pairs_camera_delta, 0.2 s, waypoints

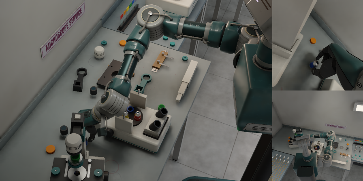R -184 168 1391, -5 68 73, -99 -14 6, 16, tips 15 25 124, 16 69 125, 6 43 74, -10 40 66, -21 39 59. Base. Camera 1186, 5 -68 -73

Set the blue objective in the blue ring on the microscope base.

position x=+0 y=+1 z=+2 rotation rx=+0.0 ry=+0.0 rz=+0.0 grip=-3 thumb thumb_x=+0 thumb_y=+1 thumb_z=+0 index index_x=+0 index_y=-2 index_z=+0 middle middle_x=+1 middle_y=+0 middle_z=+0 ring ring_x=-1 ring_y=+0 ring_z=+0 little little_x=+0 little_y=+0 little_z=+0 | base forward=+0 left=+0 turn_left=+0.0
